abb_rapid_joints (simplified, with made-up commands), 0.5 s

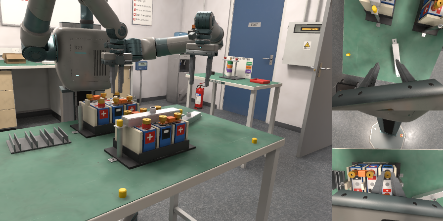R joints 140 -5 -113 128 -54 44 102, 307 74 145, -1 0 -100, -8 100 0, 23. L joints 111 65 -93 114 -75 101 -7, 505 383 203, 0 0 -100, -84 -53 0, 60. Torso joints 649. Base. Camera 1440 -287 378, -85 46 -26, 47 88 5
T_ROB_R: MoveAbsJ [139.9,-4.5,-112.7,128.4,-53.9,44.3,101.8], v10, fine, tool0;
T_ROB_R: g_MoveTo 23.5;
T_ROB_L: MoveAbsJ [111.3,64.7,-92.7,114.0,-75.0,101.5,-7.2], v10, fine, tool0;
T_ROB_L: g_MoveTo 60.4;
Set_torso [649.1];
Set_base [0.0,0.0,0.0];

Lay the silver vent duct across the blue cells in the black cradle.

T_ROB_R: MoveAbsJ [140.0,-4.6,-112.9,128.4,-54.0,44.0,102.4], v10, fine, tool0;
T_ROB_R: g_MoveTo 34.5;
